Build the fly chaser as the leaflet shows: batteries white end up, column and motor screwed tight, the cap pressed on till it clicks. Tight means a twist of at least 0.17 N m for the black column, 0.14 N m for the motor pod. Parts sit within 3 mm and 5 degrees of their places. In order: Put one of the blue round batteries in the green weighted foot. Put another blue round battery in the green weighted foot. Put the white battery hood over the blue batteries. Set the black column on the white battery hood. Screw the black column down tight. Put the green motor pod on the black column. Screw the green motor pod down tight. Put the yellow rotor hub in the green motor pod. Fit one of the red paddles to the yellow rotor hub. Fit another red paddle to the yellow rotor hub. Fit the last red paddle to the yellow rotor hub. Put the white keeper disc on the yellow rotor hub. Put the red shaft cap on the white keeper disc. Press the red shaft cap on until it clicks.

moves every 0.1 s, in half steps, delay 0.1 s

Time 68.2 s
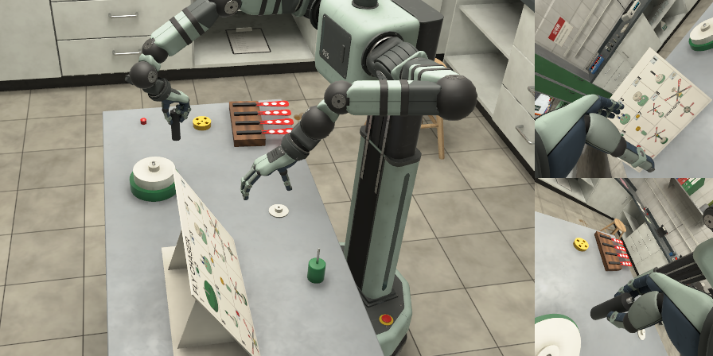C538 R444770661499600500579501561018t513521604i520553606m505551605r491536547e475687676 L508743551500600500598500518081t513510603i518411604m503411605r489410602e595679548

B539505500
B529504500
B517502500
hold
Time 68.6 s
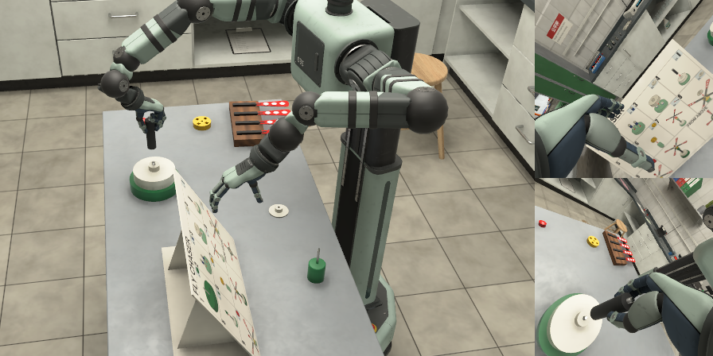C538 R427771650500600500580500561018t513521604i520553606m505551605r491536547e461686667 L490744540500600500598500518081t513510603i518411604m503411605r489410602e583679539

hold
hold
hold
hold
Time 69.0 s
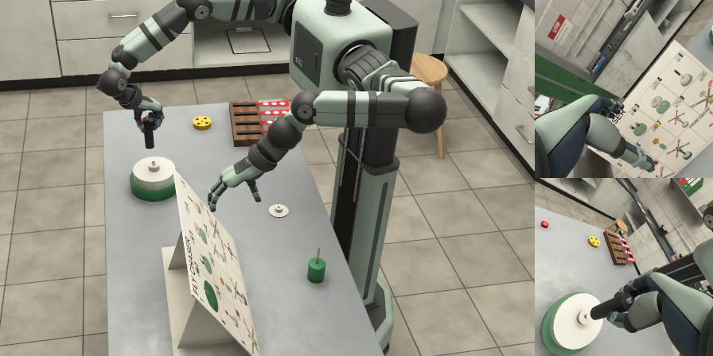C538 R427770650499600500579501561018t513521604i520553606m505551605r491536547e460686666 L491743541500600500598500518081t513510603i518411604m503411605r489410602e582679538

hold
hold
hold
hold
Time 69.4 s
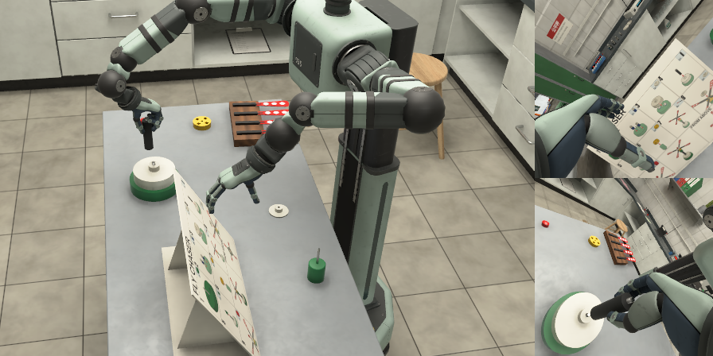C538 R426771650500600500580500561018t513521604i520553606m505551605r491536547e460687666 L490743540500600500598500518081t513510603i518411604m503411605r489410602e581679538

hold
hold
Lt509494502i500496498m500498500
Lt536473499i502487494m500491498r500496499
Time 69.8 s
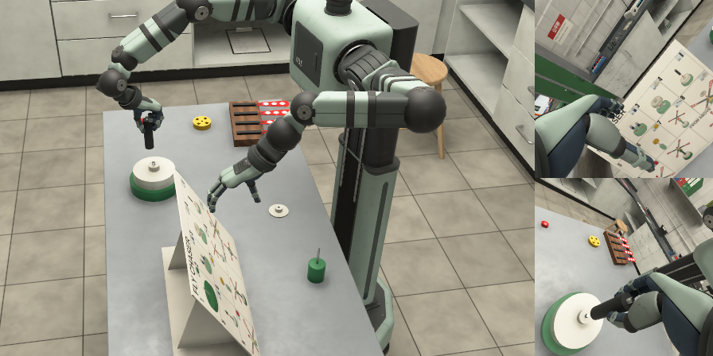C538 R427771650500600500579500561018t513521604i520553606m505551605r491536547e460687666 L490743540500600500598500518081t513510603i518411604m503411605r489410602e581679538

Lt550447486i503474484m500478494r499490496
Lt540427469i504474481m500470487r497477487
Lt503425459i503480483m500475487r496474483
Lt487449470m500485489r497481486
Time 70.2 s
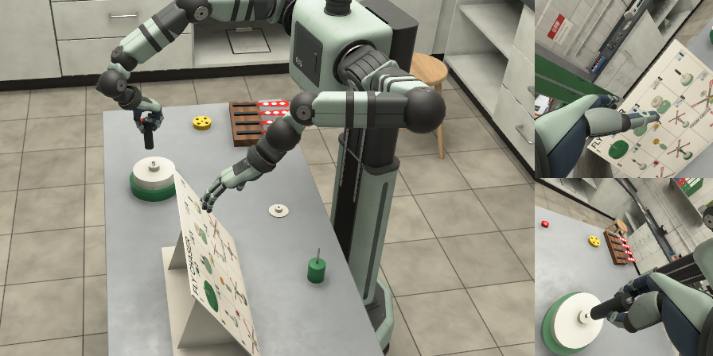C538 R426771650500600500580500561018t513521604i520553606m505551605r491536547e460687666 L490743540500600500598500518063t563465593i520390593m503390600r488399598e581679538

Lt483475485m500490491
Lt491491494i501497496r499496495
Lt494496498
L501502512500502500500
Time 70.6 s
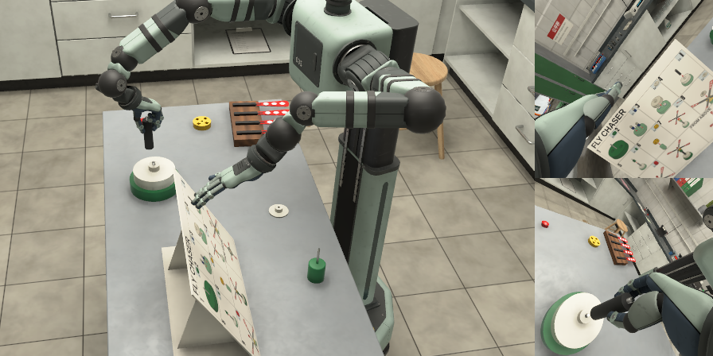C538 R426771650500600500579500561018t513521604i520553606m505551605r491536547e460687666 L490743540500600500598500518026t551415564i522381584m503372587r485380584e581679538

R502500502 L500506524500504500500
R502502500 L498514544500508500500
R504504498500498500500 L496520566500514500500
R504506496e494524501 L494528588500518500500
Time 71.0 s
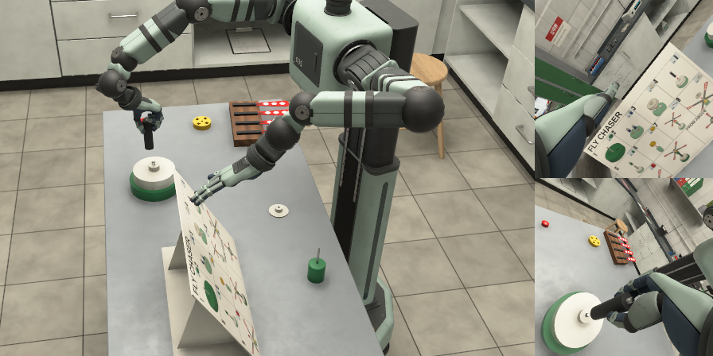C538 R426771650500600500579500561018t513521604i520553606m505551605r491536547e460687666 L490745544500600500599500515024t547413562i522382584m503371586r485379582e580678538

R502508496 L493534600500520500500
R502512500500498500500 L492538608500522500500
R502514498 L490538608500522500500
R504516498 L492538606500520500500
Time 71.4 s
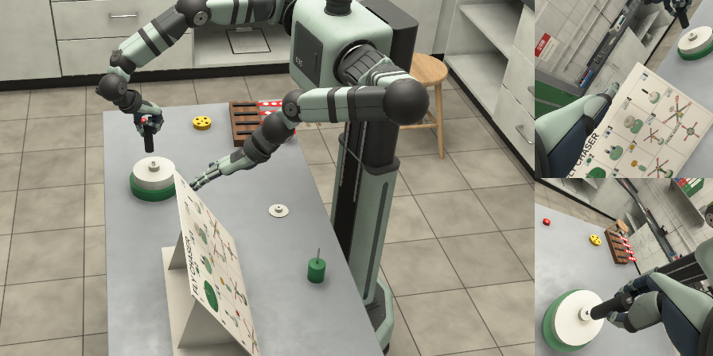C538 R427773648500600500579500562018t513521604i520553606m505551605r491536547e459690666 L488752564500600500600500501024t547413562i522382584m503371586r485379582e570674539

R502518500e493532505 L492538608500522500500
R502518502e493532507 L492538608500522502500
R501516506e493528505 L488538605500522502500
R502512504 L485540601502522500500
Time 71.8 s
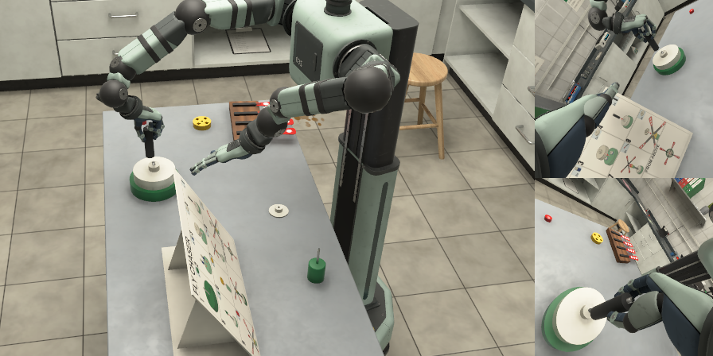C538 R427777648500600500578500562018t513521604i520553606m505551605r491536547e458695666 L486760585500600499599500486024t547413562i522382584m503371586r485379582e551671542

L479546595502522500500e398530535
R504502502 L472552586500522500500e404542535
L468558581500522500500
L459560573500520500500
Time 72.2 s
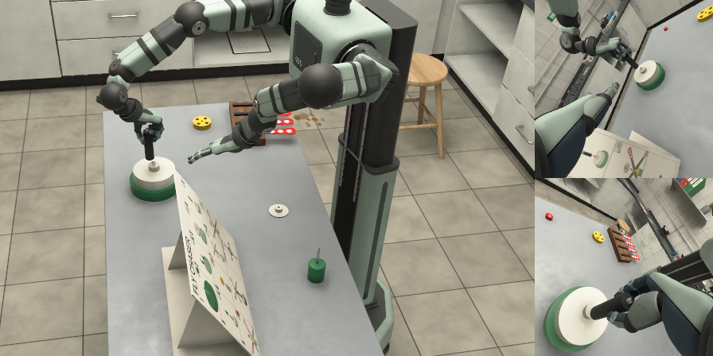C538 R427779648500600500578500562018t513521604i520553606m505551605r491536547e458697666 L481770605500600499595499470024t547413562i522382584m503371586r485379582e529675550

L454564564500520502500
L446570559502522502500
L443572553502522500500
L443572549500520500500
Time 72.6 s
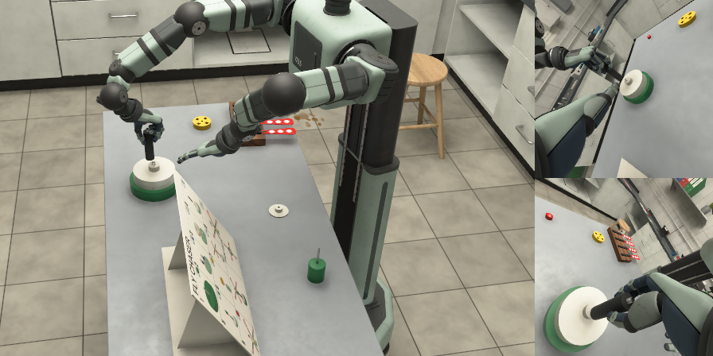C538 R427779648500600500578500562018t513521604i520553606m505551605r491536547e458697666 L471784619500600500590499456024t547413562i522382584m503371586r485379582e513687560

L448568545500518502500
L454560540500514502500
L461550531500510502500
L470544523500506500500e485546529
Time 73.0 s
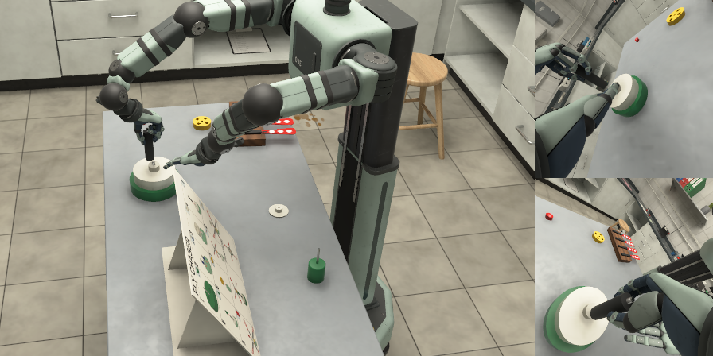C538 R427779648500600500578500562018t513521604i520553606m505551605r491536547e458697666 L459799628500600499583499445024t547413562i522382584m503371586r485379582e504700570

L478536518502504500500
L487530513
L491524507500500502500
L498520504
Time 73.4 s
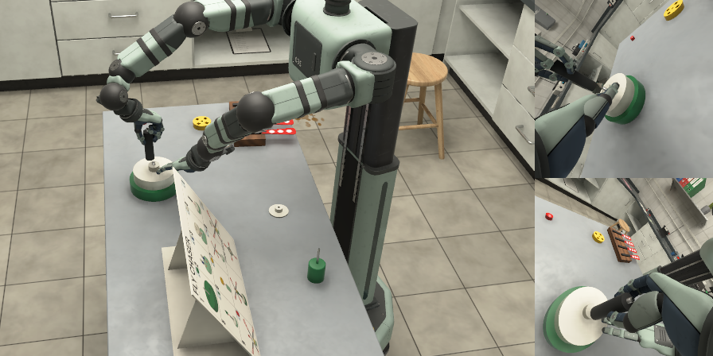C538 R427779648500600500578500562018t513521604i520553606m505551605r491536547e458697666 L454806632501600500581500442024t547413562i522382584m503371586r485379582e501708576

L500520502
L502516500
Rt503512497i498491497m501497499 L504514498m501500500
L504512498m501502502
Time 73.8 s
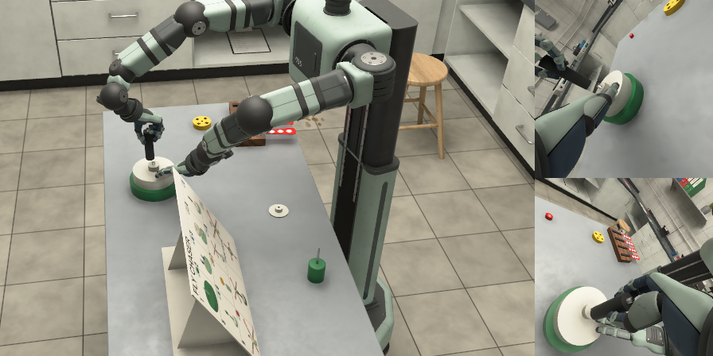C538 R427779648500600500578500562018t513521604i520553606m505551605r491536547e458697666 L453810633499600500581501442025t547413562i522381583m503369584r485379582e501711577

L502510498i500499498m501503503r500501501
Li500499498m501504504
Li500499498
Li500499497m500503503
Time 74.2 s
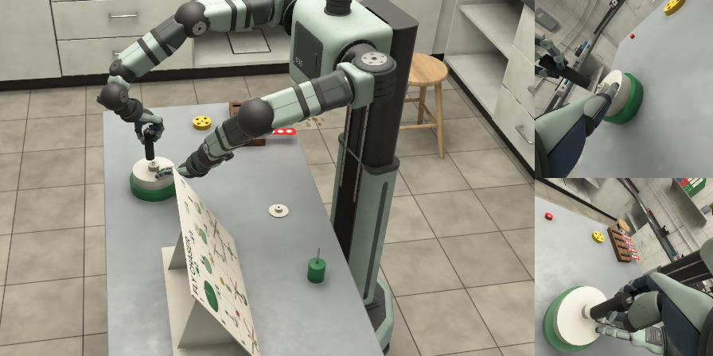C538 R427779648500600500578500562018t514521604i520553606m506551605r491536547e458697666 L453811633498600501581503442026t547413562i523380582m504369582r485379582e501712577

Li500499497m500503504
L504506498i500499497
R504498500 Li500500497
Lm500504505
Rt500512497m500498500 Li500501498m500505506
Li500501499
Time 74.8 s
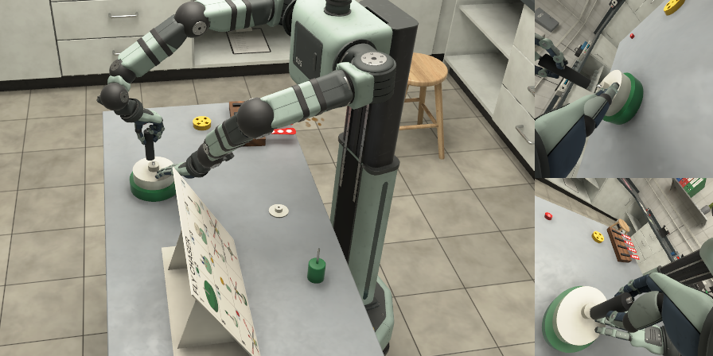C538 R427779648500600500578500562018t514521604i520553606m506551605r491536547e458697666 L453811633498600501581503442026t547413562i523380580m504368582r485378581e501712577

Li500500501m500506507
Li500500502
Lm500506508
Li500502503
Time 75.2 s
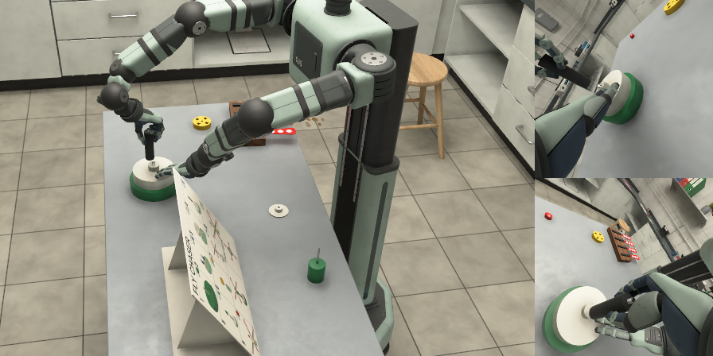C538 R427779648500600500578500562018t513522604i520553606m506551606r491536547e458697666 L453811633498600501581503442026t547413562i523379580m504369582r485378581e501712577

Li500501502m500508509r500500502
Lm500507508
R502500502 Lm500507508
R504502502 L504510498i499500500r500499500
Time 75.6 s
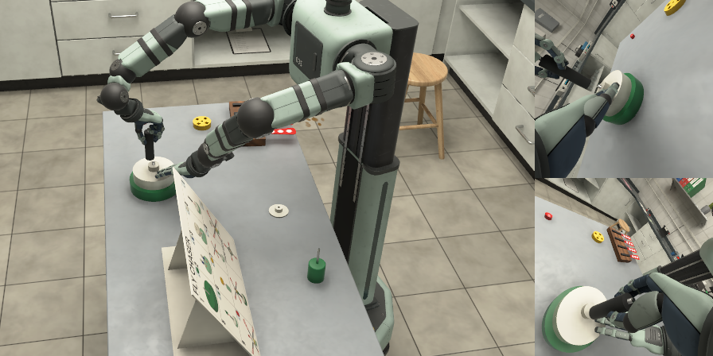C538 R427779648500600500578500562018t513522604i520553606m506551606r491536547e458697666 L453811633497600501581503442026t547413562i523380582m504369584r485378582e501712577

R504504504 L504512498
R507508507500500498500 L504516498r500500501
R507512507t503511497m499497498 L504518498m500508508
R507514507500500498500 L504520498i500500501m500508509
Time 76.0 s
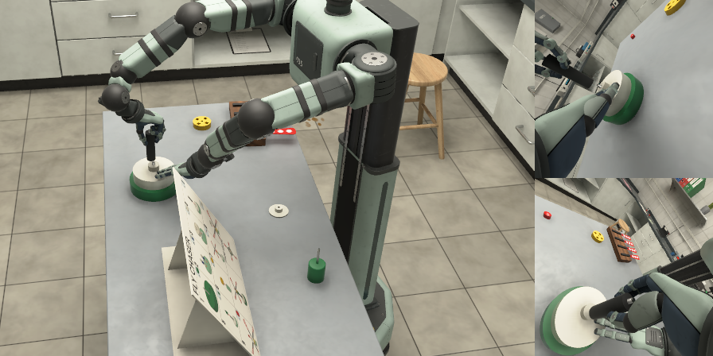C538 R428780649501600500578499562018t513522604i520553606m506551606r491536547e458697666 L453812633496600502581504442027t547413562i522379581m504368583r485377581e502713577

R504512504502500498500 Lm500509509r500500499
R502512504 Lm500511511r500500501
R502512504 Li500500501m500512512r500501502
R502510504 Li500502502m500511511r500502503
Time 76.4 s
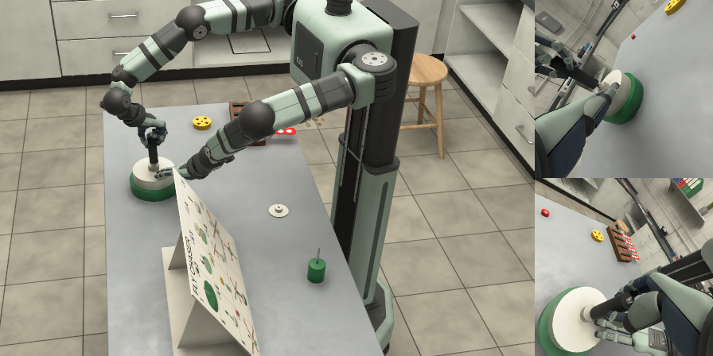C538 R429783649502600501578498562018t514521604i520553606m505551605r491536547e458700666 L453812633495600502581505442027t547413562i522378580m504368582r485377580e502714577

R500510502t501512498m500498500 L506516499r500503503
R500510502 Lm499511512r500504505
R500512502 Lm499512512r500505505
Lr500501501
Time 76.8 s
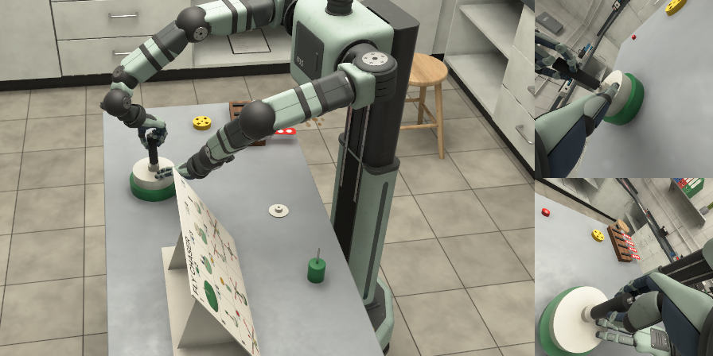C538 R429783649501600501578498562018t514521605i520553605m505550605r491536547e458701666 L453812633495600503581506442026t547413562i522379582m504370583r485378582e502714577

Lm500512512r500503503
Lr500501501
Li501500499r500501500
Li501500499m500513513
Li501500499r501501501
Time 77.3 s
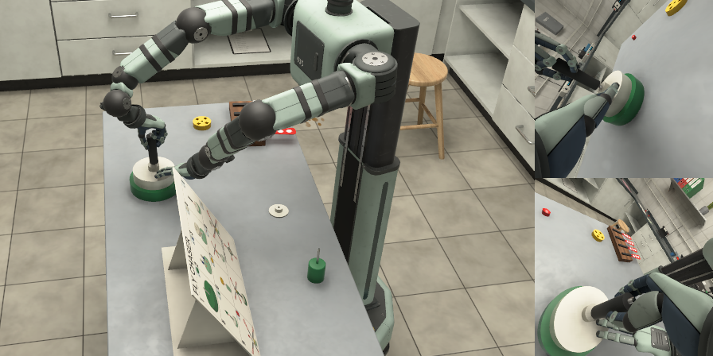C538 R429784649501600501578498562018t514521605i520553605m505550605r491536547e458701666 L452812633495600503581506442026t547413562i522380582m504370583r485378581e502714577

Rt500512497 Li501500499
Li501500498m500513514
R502508504 Li501500498m500514514r500501502
R502504504 Li501499497m500515515
R502498502 Li501499496m499514514
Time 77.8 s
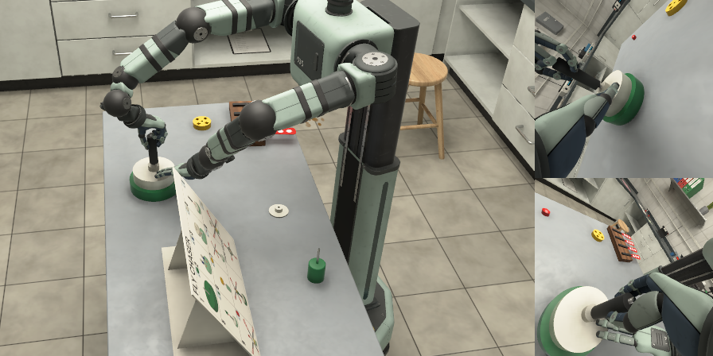C538 R429784649501600501578498562018t513521605i520553605m505551605r491536547e458701666 L453812633495600503581506442026t547413562i522379582m504369583r485378581e502714577

R500488502 Li501498496r500502502
R500482502 Li501498495m499515515r500503503
R500482502 Li500500499m499515515
R502490502 Li499502503r500502501
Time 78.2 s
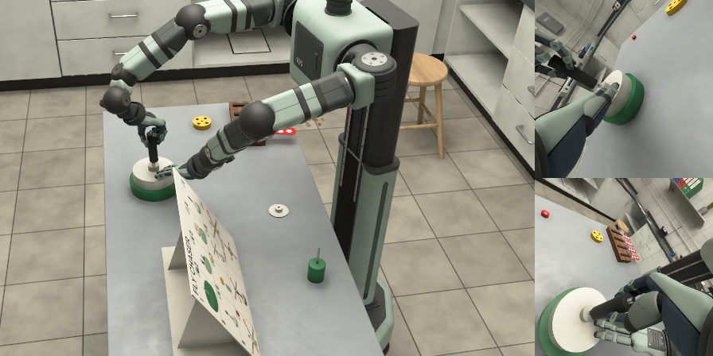C538 R429781649501600501578498562018t512521605i520553605m505551606r491536547e458699666 L452812633495600503581506442027t547413562i523377577m504369583r485378582e502714576

Li499502503
R500498502 Li499502503m499515515
Li500501502m499516515r500501501
Li500500501r500500501
Li500499500
Li500501501m499517515
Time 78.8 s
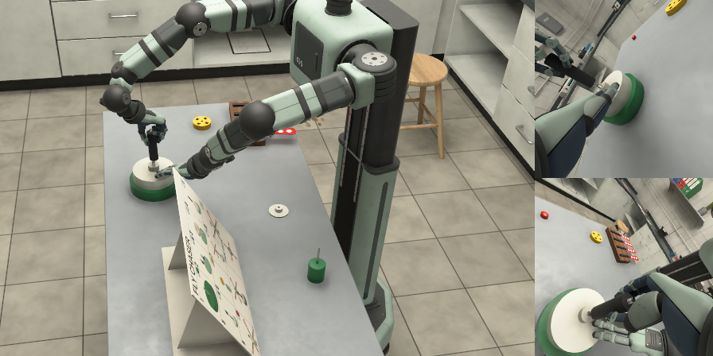C538 R429780649501600501578498562018t512521605i520553605m505551606r491536547e458698666 L452812633495600503581506442026t547413562i523379581m504369584r485378581e502714577

Li500501501r500502502
Lm499518516
Lm500519516
Rt503512497m500497498
Lm500519516
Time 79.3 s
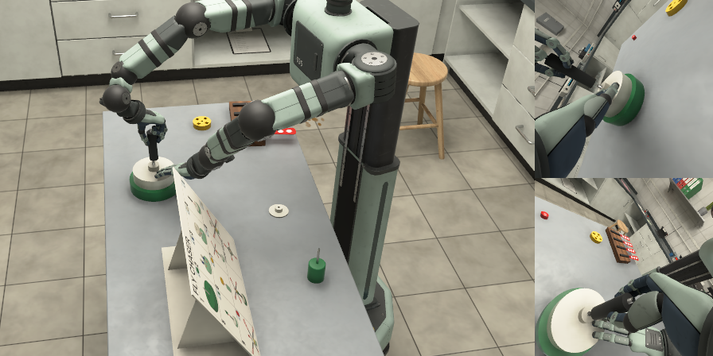C538 R429780649501600501578498562018t512521605i520553605m505551606r491536547e458698666 L452812633494600503581506442025t547413562i523379581m504370584r485379582e502714577

R500502502 Lm500519516
Lm499520517
R500500502 Lr501501502
hold
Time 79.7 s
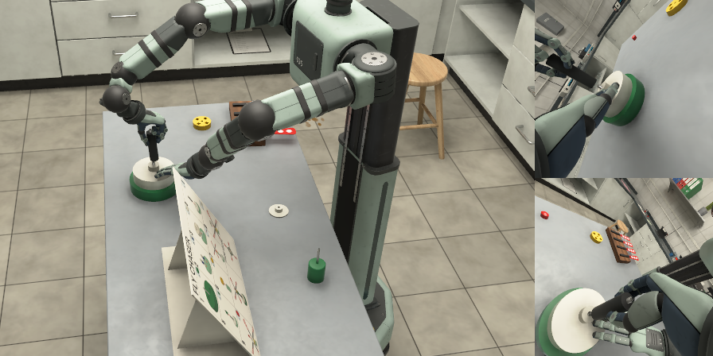C538 R429781649501600501578498562018t513521605i520553605m505551605r491536547e458698666 L452812633494600503581506442025t547413562i523380581m504371585r485379582e502714577

Lr501501501
L509518495r500500501
R500502500500500502500 L509516495m500521517
R500504500502500504500 L509514495m500521518
R502504500505500507500 L508512497r500500499
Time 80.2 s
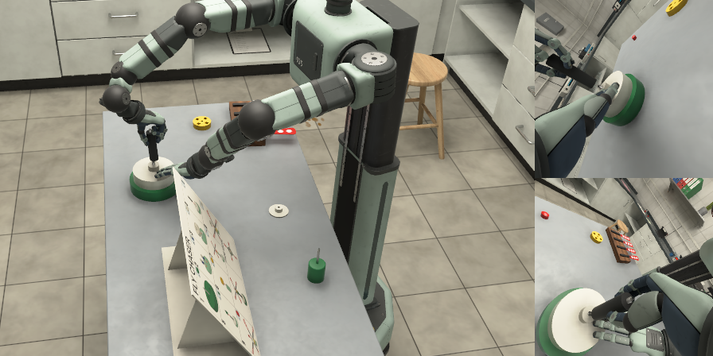C538 R429781649501600501579498562018t513521605i520553605m505551605r491536547e458698666 L452812633495600503581506442025t547413562i523380581m504371585r485379583e502714577

R502506500505500509500 Lr500500499
R502508502503500508500 Lm499520516
R504510502 L511516495m499519516r500499499
R502510502502500502500t500512497
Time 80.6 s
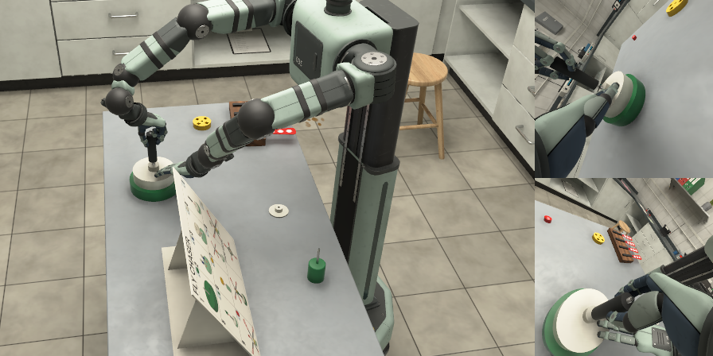C538 R428782649496600504578501562018t513521605i520553605m505551605r491536547e460697663 L452811633495600503581505442025t547413562i523380581m504372587r485379582e502713577

R502512500 Lm499519515
R502510500 Lm499518515
R502508500
R500506502
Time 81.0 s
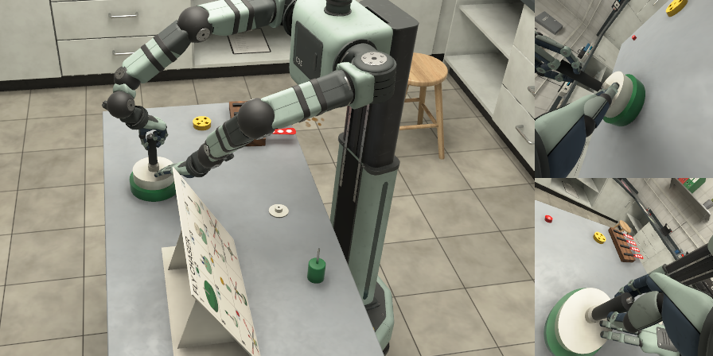C538 R429784649495600505579501562018t512521605i520553605m505551605r491536547e460699663 L452811634495600502581505442025t547413562i523380581m503372587r485378582e502713577

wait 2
Lm500517514
Rt503511497
hold
Lm500517514
hold
Lm500517514
hold
R500502500500516500500
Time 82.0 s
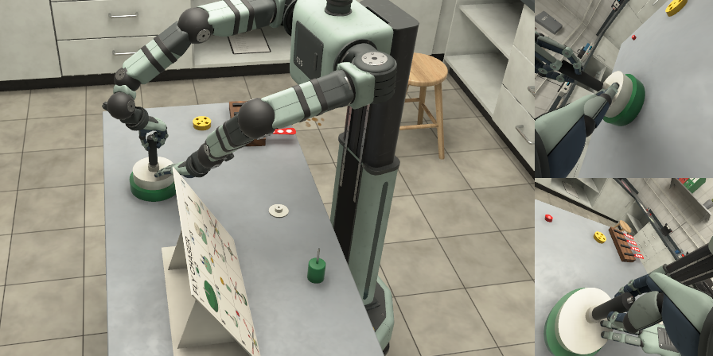C538 R429785649495600505578501562018t512522604i520553605m505551605r491536547e460700663 L452811633496600502581505442025t547413562i523380581m504372586r485378582e502713577

R498502502500536500500 Lm500516514
R498502502500566500500
R496502504500592500500
R495502506500608500500
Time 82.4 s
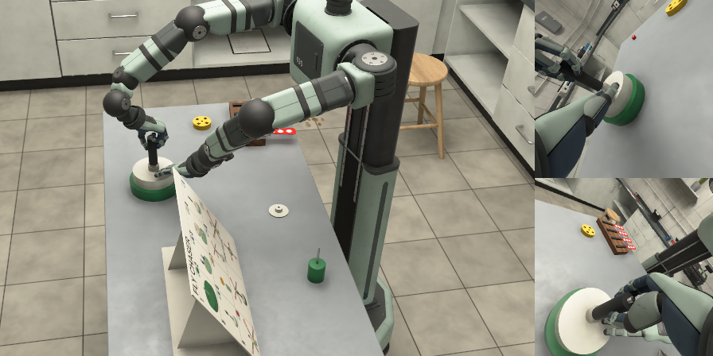C538 R429785649496600506591501541018t512522604i520553605m505551605r491536547e457700668 L452811633496600502581505442025t547413562i523380581m504371586r485378582e502713577

R495502508500612500500
R495500510500612500500
R495500510500614500500
R497500512500614500500t506511498m500495499
